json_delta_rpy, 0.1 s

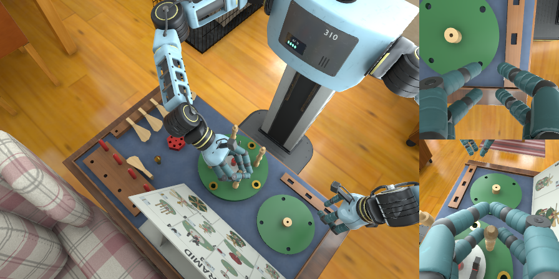R 473 80 176, -20 79 -57, 97 26 1, 0, tips 19 -6 131, 19 7 130, -19 17 131, -19 -13 132. L 378 324 114, 5 -24 -97, -100 0 -5, 17, tips 19 17 131, 19 -17 131, -19 -16 131, -19 16 131. Base. Camera 727 169 884, -34 -28 -90, -68 73 3

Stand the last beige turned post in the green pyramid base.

{"right": {"position": {"x": -0.2, "y": 0.1, "z": -2.3}}, "left": {"grip": 0.15}}
